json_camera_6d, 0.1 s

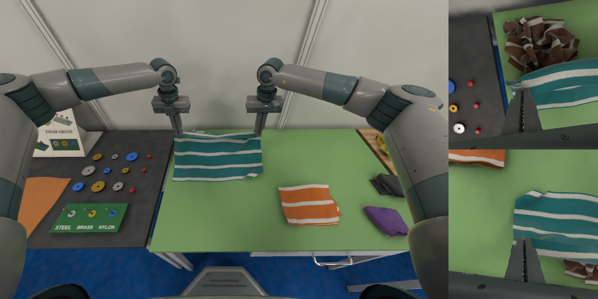R 148 -75 723, 0 66 75, -100 1 0, 3. L -196 -74 721, 0 66 75, 100 -1 1, 3. Base. Head 0 48. Camera 1469, 0 -67 -75
{"right": {"position": [0.148, -0.075, 0.723], "rotation": [0.006, 0.751, -0.661, -1.000, 0.005, -0.003], "gripper": 0.003}, "left": {"position": [-0.196, -0.074, 0.721], "rotation": [-0.014, -0.752, 0.659, 1.000, -0.007, 0.013], "gripper": 0.003}, "base": [0.000, 0.000, 0.000], "head": [0.001, 0.838]}

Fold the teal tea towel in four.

{"right": {"position": [0.149, -0.078, 0.683], "rotation": [0.006, 0.745, -0.667, -1.000, 0.005, -0.003], "gripper": 0.006}, "left": {"position": [-0.195, -0.076, 0.680], "rotation": [-0.013, -0.753, 0.658, 1.000, -0.007, 0.012], "gripper": 0.006}, "base": [0.000, 0.000, 0.000], "head": [0.001, 0.838]}
